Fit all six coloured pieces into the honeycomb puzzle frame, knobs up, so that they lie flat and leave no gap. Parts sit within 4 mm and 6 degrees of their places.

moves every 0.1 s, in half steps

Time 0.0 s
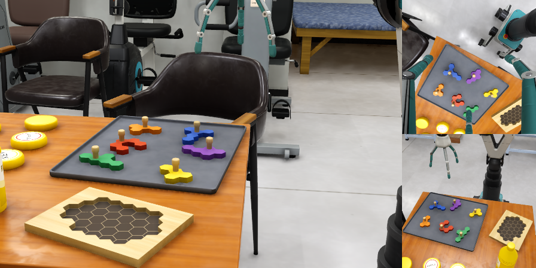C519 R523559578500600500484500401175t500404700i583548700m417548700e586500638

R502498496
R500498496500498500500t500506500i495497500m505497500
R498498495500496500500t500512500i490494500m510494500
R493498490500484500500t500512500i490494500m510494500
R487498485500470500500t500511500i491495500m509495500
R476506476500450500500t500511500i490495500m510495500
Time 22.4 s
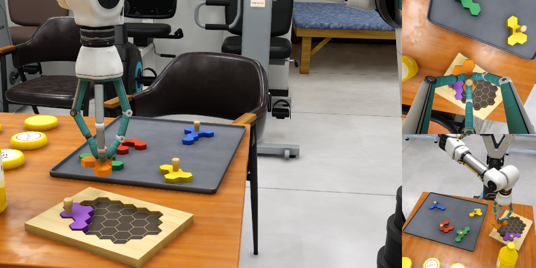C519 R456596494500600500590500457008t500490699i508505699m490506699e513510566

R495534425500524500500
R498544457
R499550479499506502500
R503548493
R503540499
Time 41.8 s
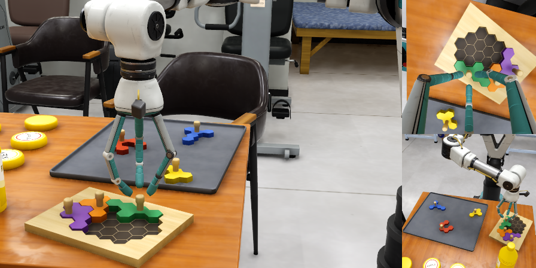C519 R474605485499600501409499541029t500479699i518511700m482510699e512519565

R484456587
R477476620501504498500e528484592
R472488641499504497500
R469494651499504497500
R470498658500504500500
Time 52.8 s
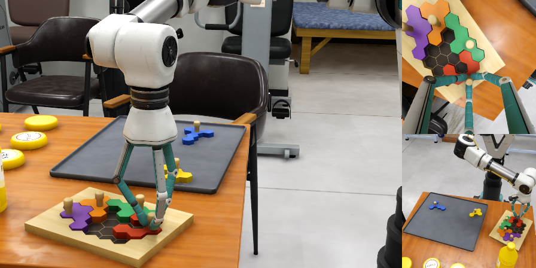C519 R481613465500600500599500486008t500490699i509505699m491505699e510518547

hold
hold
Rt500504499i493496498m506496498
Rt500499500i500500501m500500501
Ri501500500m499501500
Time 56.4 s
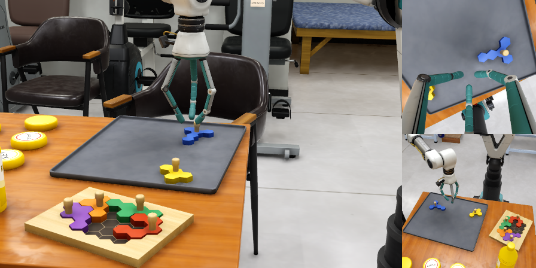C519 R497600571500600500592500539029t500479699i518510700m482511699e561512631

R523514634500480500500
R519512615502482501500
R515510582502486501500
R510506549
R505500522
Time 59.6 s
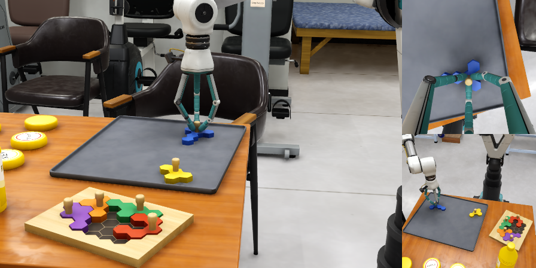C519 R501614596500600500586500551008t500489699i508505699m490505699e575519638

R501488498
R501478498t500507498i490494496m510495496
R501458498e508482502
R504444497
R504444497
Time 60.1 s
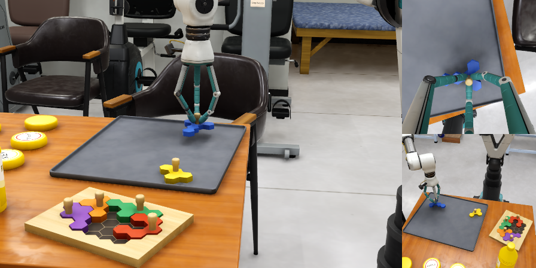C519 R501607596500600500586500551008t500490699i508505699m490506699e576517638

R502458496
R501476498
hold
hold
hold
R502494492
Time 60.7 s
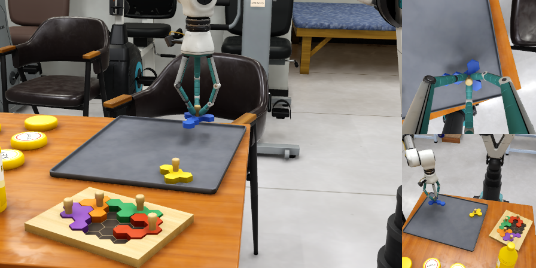C519 R501603596500600500586500551008t500490699i508505699m490506699e577515639

R497486483500496500500
R488472459500488500500
R479460431500476500500
R467456396502466501500
R459460370502456501500e401472452
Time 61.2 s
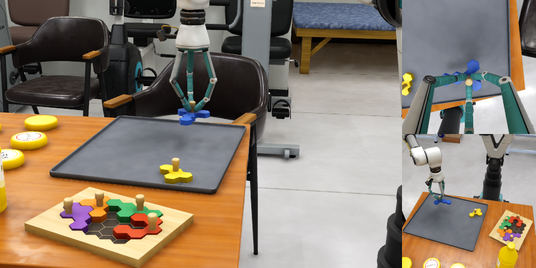C519 R497598586500600500580500561008t500490699i508505699m490506699e570513636

R454474353500450500500e386474438
R451484345500448500500
R450494342500448500500
R448494341499448502500
R450498342497446501500e394496404
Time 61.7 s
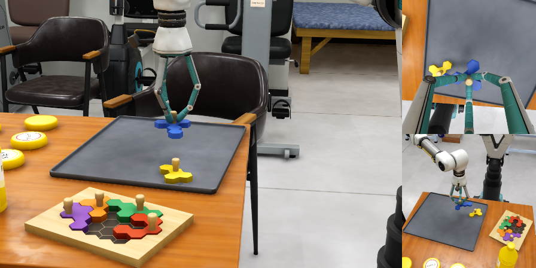C519 R486594550501600501548499588008t500490699i508505699m490506699e544508619

R452498343497446501500
R451498345500446500500
R452498343500448500500
R449498344499448502500
R450498342499448502500
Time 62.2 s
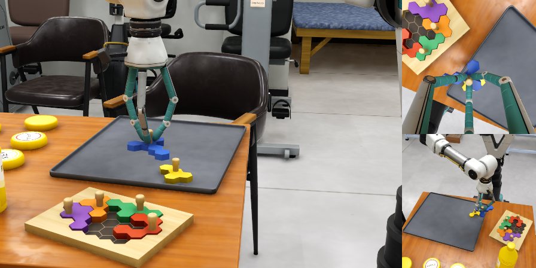C519 R476594520501600501514499599008t500490699i508505699m490506699e523509593

R452498343499446502500
R451498345499446502500i489495496m510493496e447514358
R453500350499448502500e458514357
R455506360499452502500t500508497i488494495m511493495
R466516385499462502500i489494496
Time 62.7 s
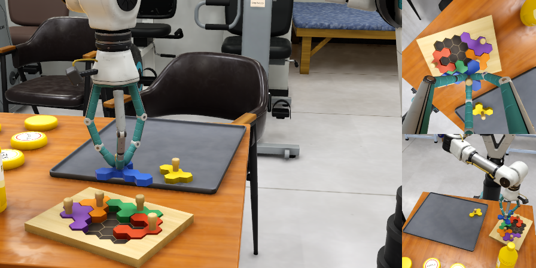C519 R464595484501600501472499596008t500490699i508505699m490505699e512512561

R474530413499472502500t500509497i487493495m512493495
R486544449499484502500t500510496i486492494m514492494
R492550474499492502500t500507498i490495496m510494496
R500550491
R501544498499498502500
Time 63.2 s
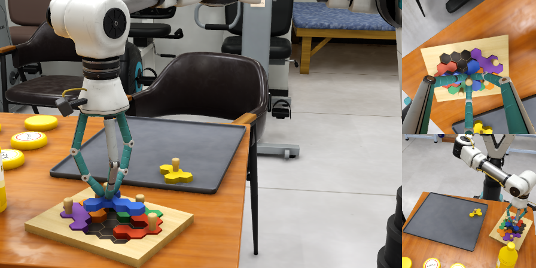C519 R462605475500600501462499593008t500490699i508505699m490505699e510518549

R501530498
R503516499
R503504499
R503500499
hold
hold
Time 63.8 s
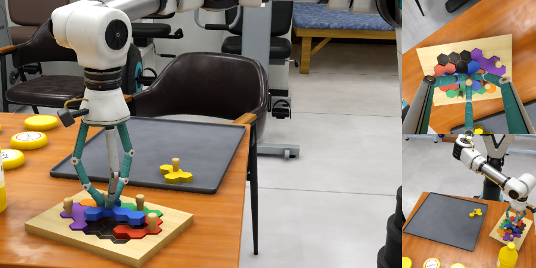C519 R462608476500600501461499592008t500490699i508505699m490505699e510521549

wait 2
R501500498
R504502497500498500500
R504506497500496500500
R505510498500494500500
R505512498
R503512499
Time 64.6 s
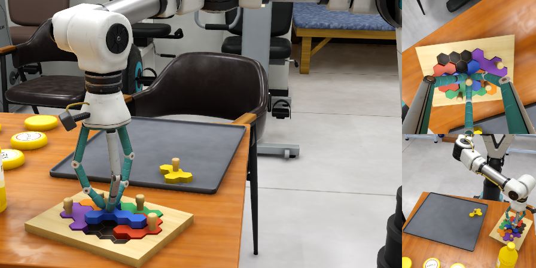C519 R462610475500600501459499591008t500490699i508505699m490505699e510522549

R503512499
R501512498
R504510497
R501506498i491494497m511495496
hold
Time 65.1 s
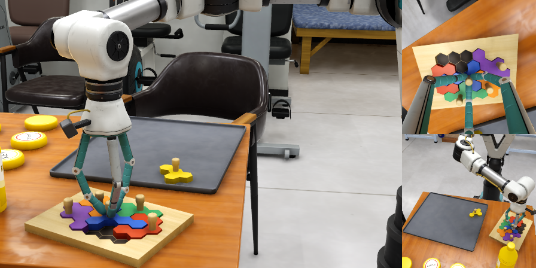C519 R462613475500600500459500591008t500490699i508505699m490505699e510523549

R501500498
hold
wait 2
Rt500505498i492496497m508496497
Rt500502499i497499499m503499499
Rt500499500i501500500m499500500
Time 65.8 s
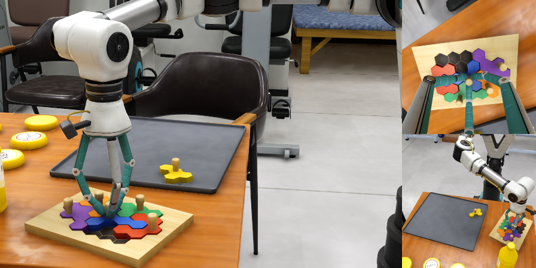C519 R462613475500600501459499591009t500489699i509505699m490506699e510523549

Rt500499500i501501500m499501500
Rt500498500i502501500m499501500
Rt500498500i502501500m498501500
Rt500494500i506503500m495503500
Rt500493500i507504500m494503500
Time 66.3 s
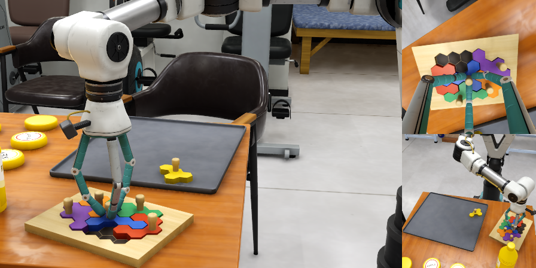C519 R462613475500600501459500591017t500485699i512507700m487508699e510523549

Ri506504500
Rt500497501
hold
R503494499m499500500
R503486499
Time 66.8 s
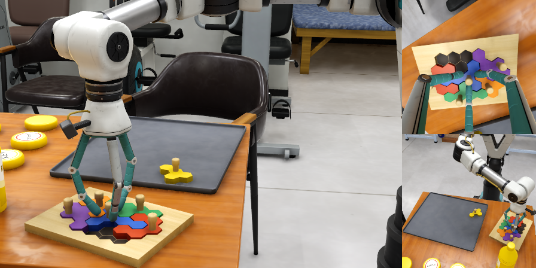C519 R462613475500600501459500591029t500479700i518511700m482510699e510523549

R503468499
R502452501
R507438510
R515434525
R531444552500502500500
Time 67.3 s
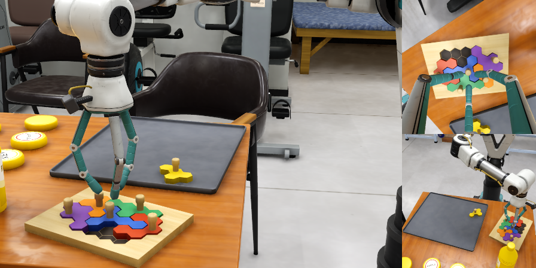C519 R463602478500600501459499591029t500479700i518511700m482510699e510518552

R544462580500504500500
R557480606
R565492625499504497500
R570500634499504497500e544486642
R573504638501506498500
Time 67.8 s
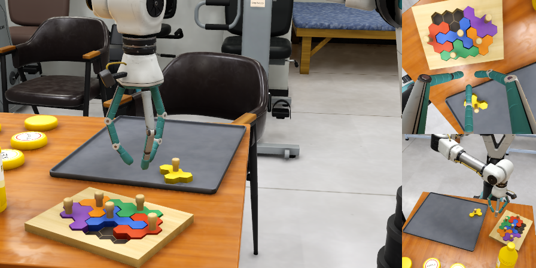C519 R475599503499600500462500592029t500479700i518511700m482510699e516513578

R573510633
R569512627501504498500
R560514608501504498500
R548512586
R532510555501502498500
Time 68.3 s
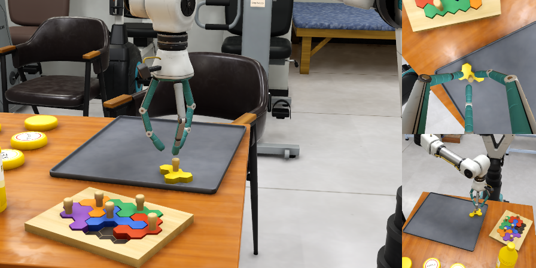C519 R488602528499600499465500594029t500479700i518511700m482510699e529512603

R517504530
hold
R504498502
hold
hold
R501498498
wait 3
R501500498
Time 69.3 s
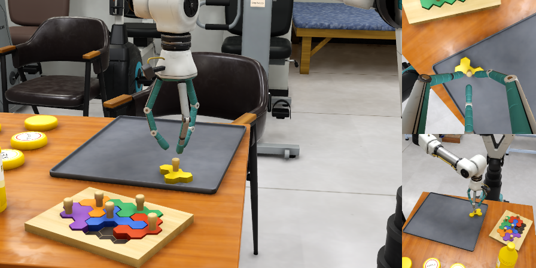C519 R489603530500600500465500594029t500479700i518511700m482510699e531513607

hold
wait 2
R501500498
R501506498
R502522496
R502536496
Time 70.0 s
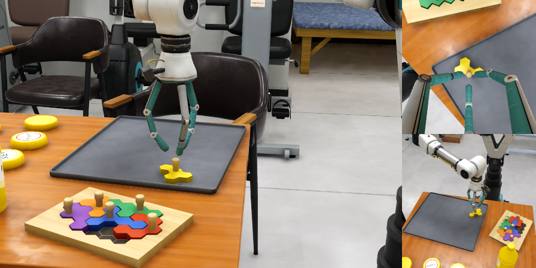C519 R489604530500600500465500594029t500479700i518511700m482510699e531514607

R502546496e495518496
R501546498e495518496
R501534498e498516499
R501522498
R501508498
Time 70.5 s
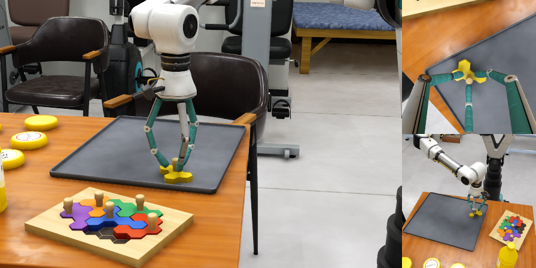C519 R489613530500600500465500594029t500479700i518511700m482510699e530517606

hold
hold
hold
Rt500504500i497498500m502499501
Rt500506500i495497500m504498501
Rt500506500m504498500
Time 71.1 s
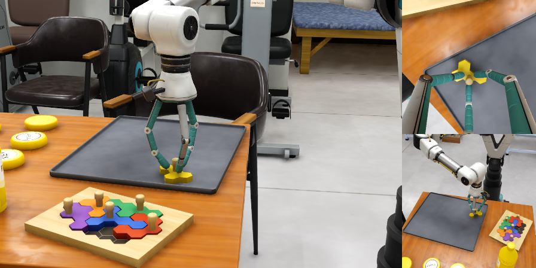C519 R489613530500600500465500594024t500483700i516509700m483509700e530518606

Rt500506500i495497500m506497500
Rt500506500i495497500m506497500
Rt500506500i495497500m505497500
Rt500506500i495497500m505497500
Rt500503498i496498498m504497498
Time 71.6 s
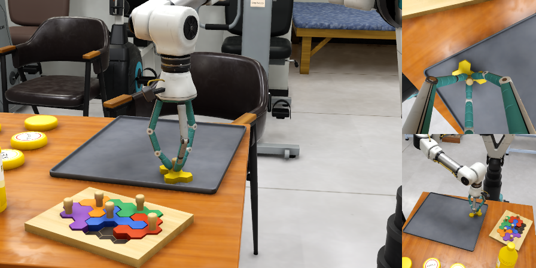C519 R489613530500600500465500594010t500490701i510506701m490506701e530518606

Rt500507496i490494495m510494495
Rt500512495i485491493m516491493
Rt500513495i484490493m517491493
R501490498
R501480498
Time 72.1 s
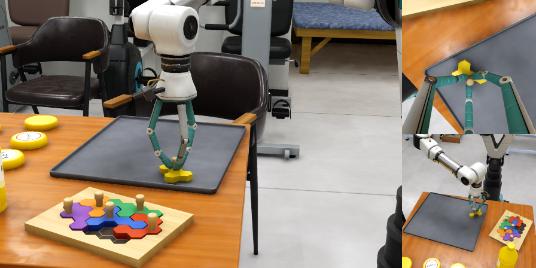C519 R489613530500600500465500594007t500492699i510506699m491505699e530518606

R501458498t500511496i484491493
R503444499
R501444498
R502458496
R501476498
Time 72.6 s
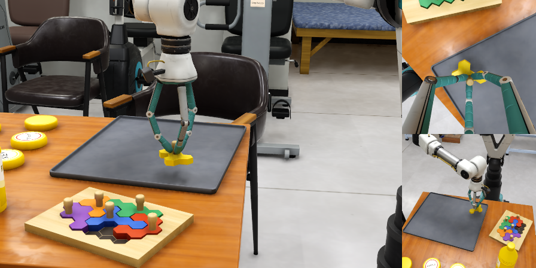C519 R489604530500600500465500594007t500492699i510506699m491505699e531513607

hold
hold
hold
R500494496502504501500
R500488491502508501500
R496474480500520500500
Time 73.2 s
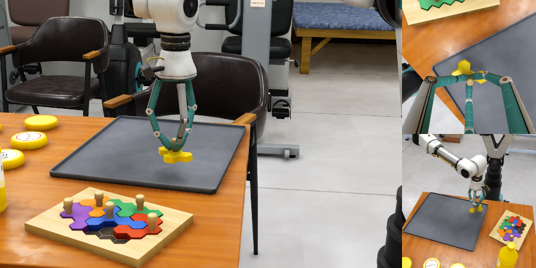C519 R489603530500600500466500594007t500492699i510506699m491505699e531512606

R490462469500534500500
R484458453500552500500
R479462442500566500500e471476453
R478474434500574500500e466480445
R476486434500578500500e467484443
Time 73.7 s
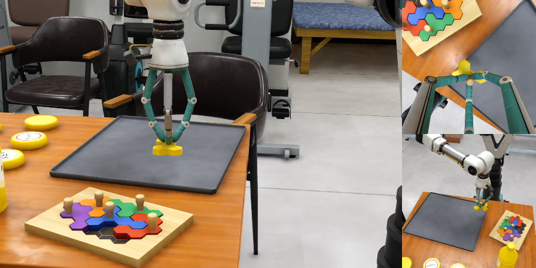C519 R485595521500600500504500600007t500492699i510506699m491505699e526508598

R477494432500580500500
R474496433501580503500
R476498434501580503500t500510497i483491493m517491493
R476498434499580502500
R476498434499580502500
